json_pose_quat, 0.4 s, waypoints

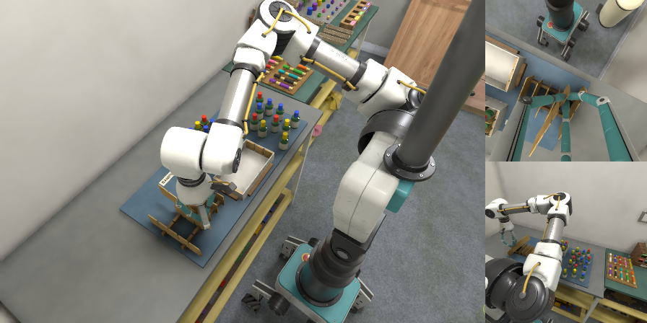R 342 250 957, 0 0 -100, -3 100 0, 1, tips 0 -7 199, 6 3 200, -6 3 200. Base. Camera 45 449 1666, 38 -47 -80, -78 -62 0
{"arm": {"position": [0.342, 0.250, 0.957], "rotation": [0.001, -0.013, 1.000, 0.000], "gripper": 0.001, "thumb": [0.000, -0.007, 0.199], "index": [0.006, 0.003, 0.200], "middle": [-0.006, 0.003, 0.200]}, "base": [0.000, 0.000, 0.000]}

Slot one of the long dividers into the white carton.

{"arm": {"position": [0.356, 0.184, 0.966], "rotation": [0.013, 0.239, 0.971, -0.007], "gripper": 0.002, "thumb": [0.000, 0.006, 0.194], "index": [-0.003, -0.007, 0.195], "middle": [0.002, -0.008, 0.195]}}
